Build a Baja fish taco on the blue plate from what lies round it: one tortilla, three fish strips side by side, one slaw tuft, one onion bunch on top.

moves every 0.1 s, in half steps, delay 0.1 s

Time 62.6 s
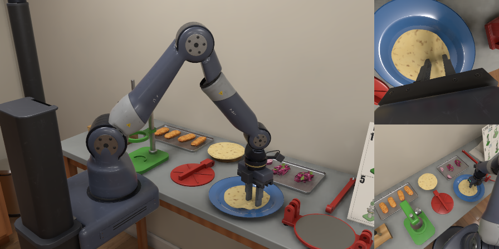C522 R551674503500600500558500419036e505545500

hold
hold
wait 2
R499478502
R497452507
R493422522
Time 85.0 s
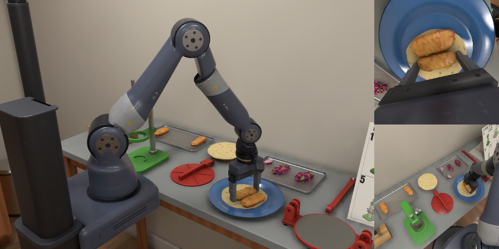C522 R545673512500600500418500442094e502543505

hold
R498500500
hold
R498500500500500500510
hold
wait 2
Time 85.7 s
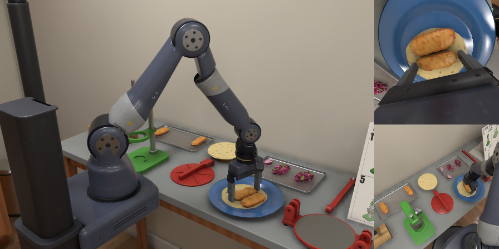C522 R545673513500600500418500442104e502543505

R500494498
R499476502
R496454511
R488432529
R481416552500496500504
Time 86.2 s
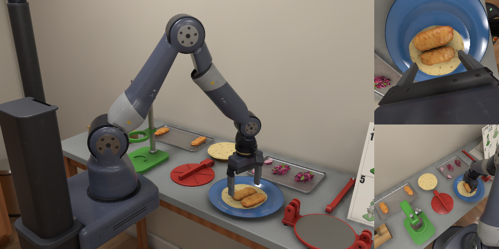C522 R544667515500600500418500442104e498540505

R471422577500494500500
R463438597500492500500
R460456610500490500500
R457468615500488500500
R455476615500488500500
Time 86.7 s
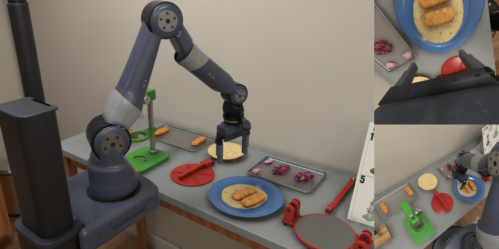C522 R536650539500600500423500437108e483531512

R457482615500488500500
R457486617502486501500
R458488619502486501500
R458492621502486500500
R458498621500486500500
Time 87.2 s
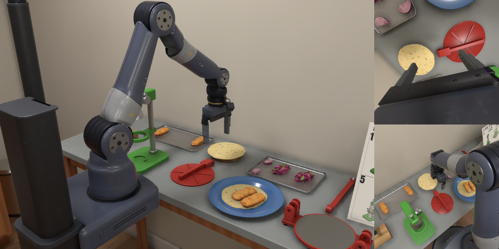C522 R524645571500600500431500428108e477532525

R460504620500488502500
R462512618502488501500
R465526615502488500500
R466540611502490500500
R471556597502490500500
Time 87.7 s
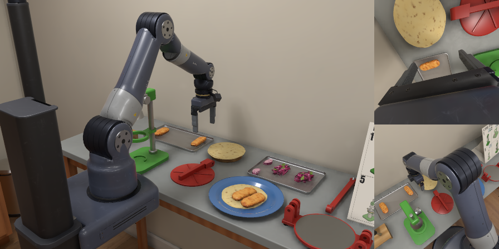C522 R514649603500600499440500420108e475541543

R475566580502492500500
R485562557502494500500
R491546533
R497526513
R500508502
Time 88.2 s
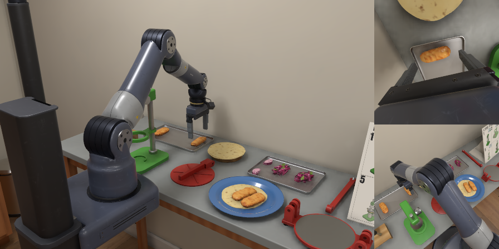C522 R509664620500600500444500417108e476556559

hold
hold
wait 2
R501498496
hold
hold
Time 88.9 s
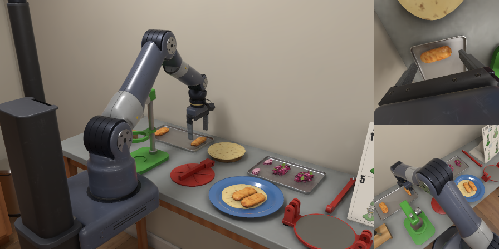C522 R509664620501600500444500417108e476557559

hold
R501516498
R502534500
R502540500
R501532498
R499526496
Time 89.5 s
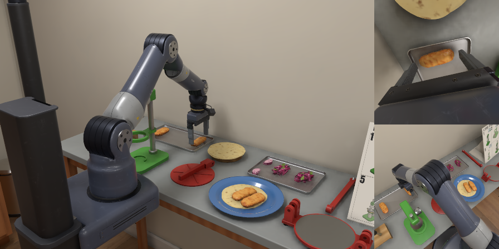C522 R509671620501600500444500417108e477560561

R500518498
R500510498500500502500
hold
hold
R500496498500500500497
